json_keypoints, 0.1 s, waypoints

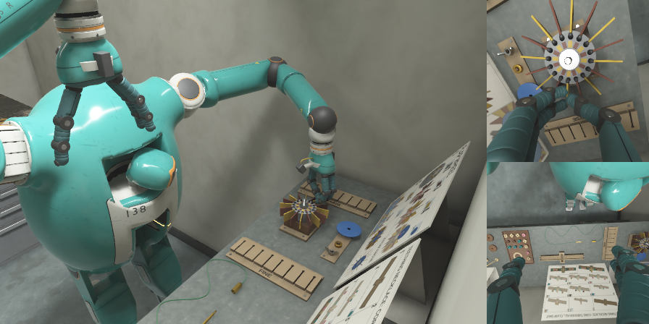R 270 -140 436, 0 1 -100, 0 100 1, 126, tips 0 -75 146, 12 74 147, -12 74 147. L 405 383 81, 7 -3 -100, -91 41 -8, 0, tips 0 6 144, 12 -7 146, -12 -7 146. Base. Camera 742 -399 660, -54 69 -48, 79 61 -2
{"right": {"points": [270.1, -140.6, 555.8, 270.2, -212.9, 435.4, 270.4, -66.8, 436.3], "thumb": [0.0, -74.9, 145.6], "index": [11.5, 73.6, 146.7], "middle": [-11.5, 73.6, 146.7]}, "left": {"points": [396.3, 386.6, 200.3, 396.1, 387.2, 79.9, 414.2, 379.0, 81.4], "thumb": [0.0, 5.8, 144.3], "index": [11.5, -7.3, 145.8], "middle": [-11.5, -6.7, 145.9]}, "base": [0.0, 0.0, 0.000]}

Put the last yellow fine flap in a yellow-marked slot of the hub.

{"right": {"points": [269.9, -139.9, 556.2, 269.9, -212.7, 436.1, 270.1, -66.6, 436.3]}, "left": {"points": [396.5, 386.6, 202.3, 396.0, 387.2, 81.9, 414.3, 379.0, 83.4], "thumb": [0.0, 4.8, 144.3], "index": [11.5, -6.3, 145.8], "middle": [-11.5, -5.7, 145.9]}, "base": [-0.2, 0.6, -0.001]}
